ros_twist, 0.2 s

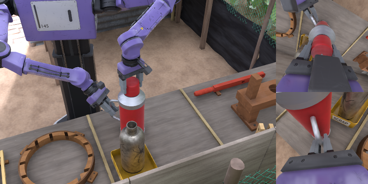R 449 240 109, 34 66 -67, 89 -46 0, 15. L 477 321 275, 0 0 -100, -51 86 0, 64. Camera 1413 300 1110, -73 4 -68, 6 100 -1

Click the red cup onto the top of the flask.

right_twist: {linear: {x: 0.000, y: 0.000, z: 0.000}, angular: {x: 0.00, y: 0.00, z: 0.00}}
right_gripper: {position: 0.000}
left_twist: {linear: {x: -0.001, y: -0.001, z: -0.031}, angular: {x: 0.00, y: 0.00, z: 0.00}}
left_gripper: {position: 0.054}
